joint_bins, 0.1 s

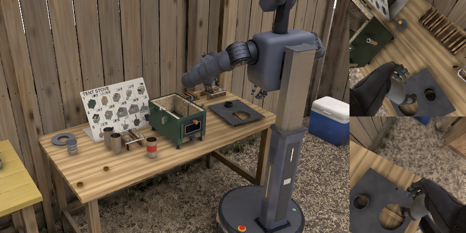R joints 53 53 -87 117 55 -74 156, 406 -172 856, 4 62 -79, 6 -79 -61, 32, tips 15 23 124, 21 71 125, 4 70 125, -12 71 122, -27 73 110. L joints 47 29 -60 100 52 -98 151, 507 87 916, 10 -61 -79, 2 -79 61, 55, tips 15 -12 125, 21 -83 126, 4 -81 125, -13 -80 122, -27 -76 109. Torso joints 780. Base. Camera -1374 1233 1836, 81 -37 -46, -42 -91 1

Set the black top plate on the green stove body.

122 126 127 121 124 134 127 85 128 128 128 128 128 128 128 128 128 128 128 128 128 128 128 122 125 125 118 121 138 125 94 128 126 128 128 130 128 128 130 128 128 125 128 128 130 128 128 128 128 128
